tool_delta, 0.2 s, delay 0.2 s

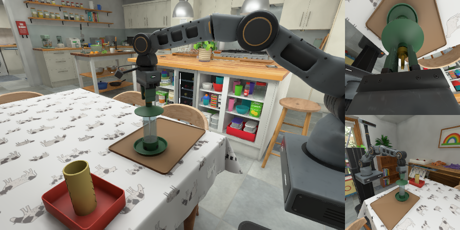R -90 212 653, -1 100 0, -52 -1 86, 25. Camera 444, 0 40 92, 100 -1 0

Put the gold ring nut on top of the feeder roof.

R499500503500500581521
